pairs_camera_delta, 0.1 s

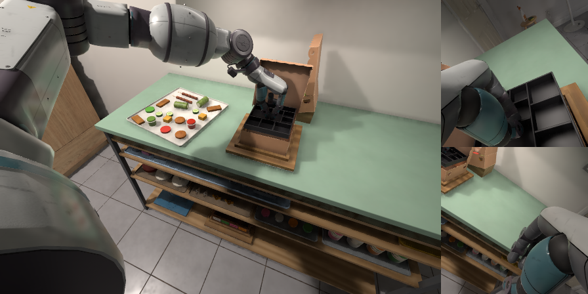R 433 173 177, 0 72 70, 37 -65 66, 22, tips 21 36 153, 30 80 154, 6 79 154. L 181 -119 712, 11 76 64, -97 -4 22, 0, tips 22 -49 153, 25 -66 155, 9 -56 79. Base. Head 44 44. Camera 539, 0 -72 -69

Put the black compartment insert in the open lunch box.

R: position x=-1 y=+0 z=-1 rotation rx=+0.1 ry=+0.0 rz=+0.0 thumb thumb_x=+0 thumb_y=+0 thumb_z=+0 middle middle_x=+0 middle_y=+0 middle_z=+0 | L: position x=+2 y=+3 z=+11 rotation rx=+0.3 ry=+0.0 rz=-0.3 thumb thumb_x=+6 thumb_y=-16 thumb_z=-6 index index_x=+3 index_y=+17 index_z=-7 middle middle_x=+0 middle_y=+0 middle_z=+0 | base forward=+0 left=+0 turn_left=+0.0 | head pan=+0.0 tilt=-0.1
